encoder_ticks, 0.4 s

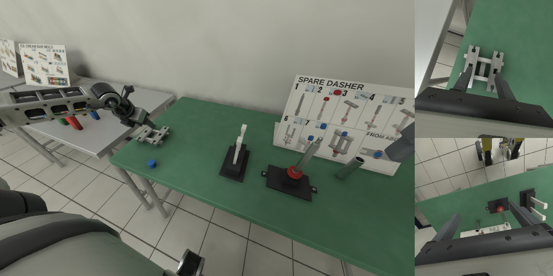R joints 132 53 -95 118 -54 103 -113, 317 -199 329, 0 0 -100, 0 100 0, 110. L joints 107 90 -119 107 -108 52 30, 447 467 90, 50 6 -87, 12 -99 0, 51. Torso joints 378. Base. Head 24 43. Camera 116 33 456, 67 29 -68, 40 -92 0
3546,2656,969,3385,1431,3225,767,110,3268,3076,698,3268,815,2643,2392,51,378,0,0,2048,2317,2536

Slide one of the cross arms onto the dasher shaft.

3546,2655,969,3385,1431,3226,767,110,3255,3086,714,3179,886,2621,2273,51,378,0,0,2048,2316,2537
